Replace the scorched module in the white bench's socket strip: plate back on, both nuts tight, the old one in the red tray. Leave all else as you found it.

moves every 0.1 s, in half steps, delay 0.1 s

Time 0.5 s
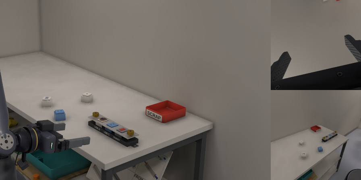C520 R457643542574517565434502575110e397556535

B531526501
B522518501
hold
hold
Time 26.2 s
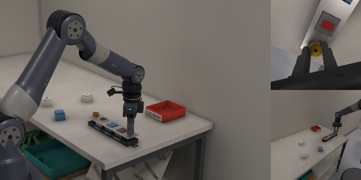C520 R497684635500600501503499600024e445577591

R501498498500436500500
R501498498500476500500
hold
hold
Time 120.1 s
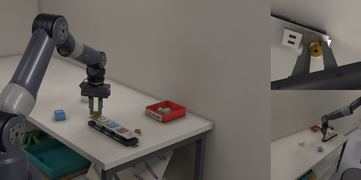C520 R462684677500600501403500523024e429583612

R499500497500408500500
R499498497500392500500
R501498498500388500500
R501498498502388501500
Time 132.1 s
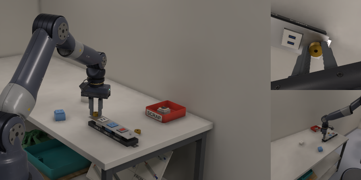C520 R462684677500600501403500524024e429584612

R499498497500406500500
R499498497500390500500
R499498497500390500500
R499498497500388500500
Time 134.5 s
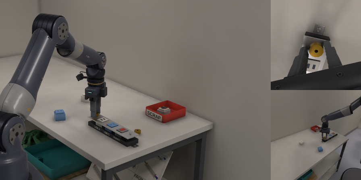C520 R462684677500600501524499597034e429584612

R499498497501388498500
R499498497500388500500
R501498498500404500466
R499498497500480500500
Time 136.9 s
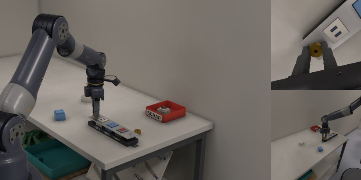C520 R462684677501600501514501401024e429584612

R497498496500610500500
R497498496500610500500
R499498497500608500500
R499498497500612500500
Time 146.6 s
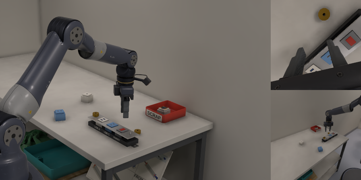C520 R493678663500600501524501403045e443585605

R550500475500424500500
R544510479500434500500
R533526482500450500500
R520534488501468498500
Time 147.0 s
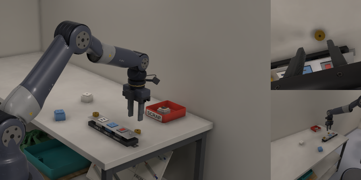C520 R503680658500600501570500428045e448588603

R507532495501486498500
R499520497
hold
hold
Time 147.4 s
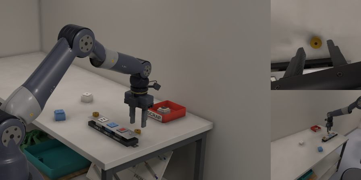C520 R505686658501600501577500436045e451591604

hold
R499510497500498500493
R497520496500496500500
R497526496
R498528499500498500500
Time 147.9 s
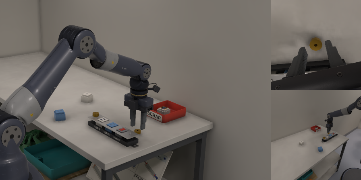C520 R505689657501600501578500437038e452591604

R499524497
R499516497
R499508497
hold
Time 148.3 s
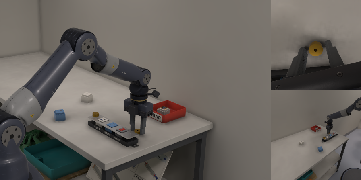C520 R505694657501600501578500438038e453594606

hold
hold
R498498499500500500462
hold
R499498497
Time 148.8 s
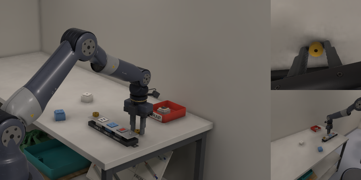C520 R504694657501600501578500438030e453594606

hold
hold
hold
R500488500
R500472500
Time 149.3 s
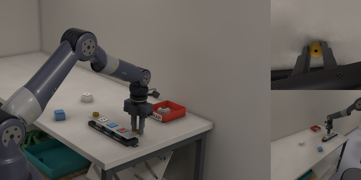C520 R505694657501600500578500438024e453594606

R498452492501494498500
R494436483500484500500
R489438466500468500500
R483456447500446500500
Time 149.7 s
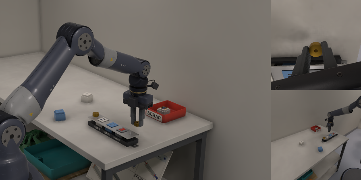C520 R504683655501600501583499445024e450589603

R479476434500434500500
R479490431500432500500
R479498438500438500500
R484502450500450500500
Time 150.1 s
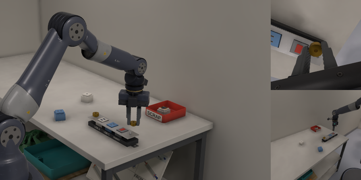C520 R499679641501600501599499490024e445579594

R489504466498466499500
R494508478498480499500
R497508489500490500500
R498504495
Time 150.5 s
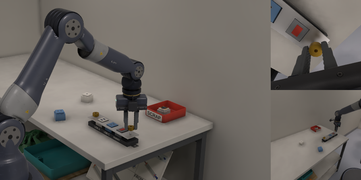C520 R497680635502600501599498513024e444576590

hold
hold
R498500499
R498504499
R498506499
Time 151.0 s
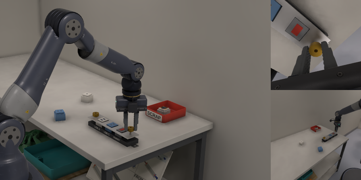C520 R497681635501600501599499513024e444576590

R499508497
R499508497
R499508497
hold
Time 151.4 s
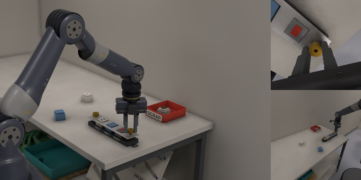C520 R497683635501600501599498513024e444576591

R498502499
R499500497
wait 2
R499500497500542500500
R499500497500586500500
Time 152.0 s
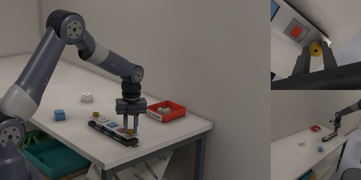C520 R497684635502600501599498513024e445577591

R499500497500602500500
R499500497500602500500
R499500497500604500500
R499500497500604500500
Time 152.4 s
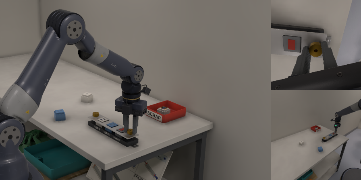C520 R497684635502600501589499455024e445577591

R499500497500604500500
R499500497500604500500
R499500497500604500500
R499500497500604500500
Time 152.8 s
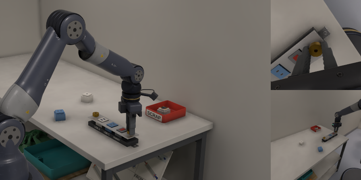C520 R497684635501600500522500402024e445577591

R499500497500604500500
R499500497500606500500
R499500497500602500500
R499500497501602498500
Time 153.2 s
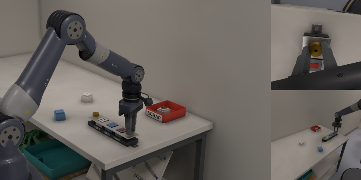C520 R497684635501600500445500416024e445577591

R499500497501604498500
R499500497500604500500
R499500497500604500500
R499500497500604500500
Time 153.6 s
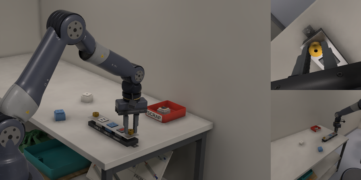C520 R497684635501600500402501478024e445577591

R499500497500604500500
R499500497500598500500
R499500497500560500500
hold
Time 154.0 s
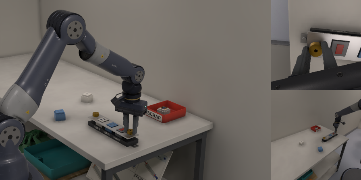C520 R497684635501600501415500553024e445577591

hold
hold
R499500497500454500510
R499500497500408500500
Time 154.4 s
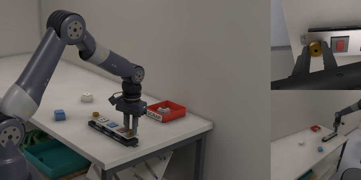C520 R497684635501600501420500560024e445577591

R498500499500392500500
R500498500500388500500
R500498500500390500500
R499498497500390500500
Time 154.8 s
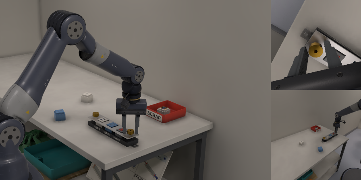C520 R497684635501600500401501488034e445577591

R499498497500390500500
R501498498502392501500
R500498500502392501500
R498498499500390500500
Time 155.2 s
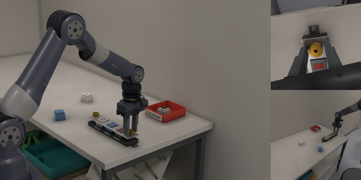C520 R497684635501600500442501419034e445577591

R498498499500390500500
R499498497500392500500
R499498497500392500500
R499498497500392500500
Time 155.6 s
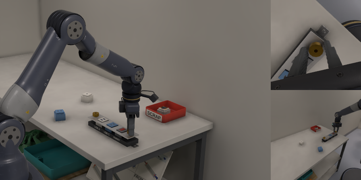C520 R497684635501600500521500402034e445577591

R499500497500390500500
R499500497500390500500
R500498500500388500500
R500498500500392500500
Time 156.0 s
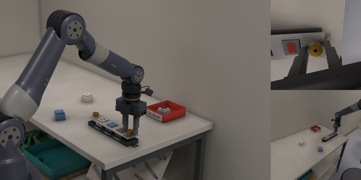C520 R497684635501600500587499450034e445577591

R498500499500390500500
R499500497500390500500
R499498497500388500500
R498498499500392500500
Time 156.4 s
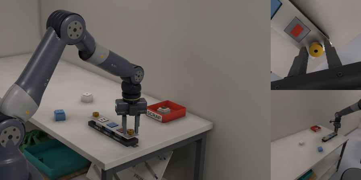C520 R497684635501600500598499520034e445577591

R498498499500388500500
R499498497500388500500
R501498498500390500500
R500498500500390500500
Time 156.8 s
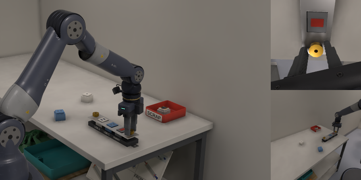C520 R497684635501600501542499591034e445577591

R498500499500390500500
R499500497500404500466
R499498497502482501500
R499498497502564501500
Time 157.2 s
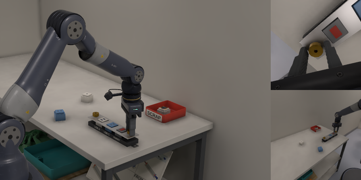C520 R497684635501600500466500594032e445577591

R499498497500604500500
R499498497500610500500
R499498497500612500500
R499498497500612500500
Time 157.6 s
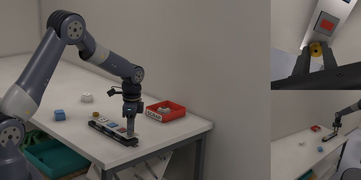C520 R497684635501600501527499596024e445577591

R499498497500610500500
R499498497500610500500
R499498497500608500500
R499498497500612500500
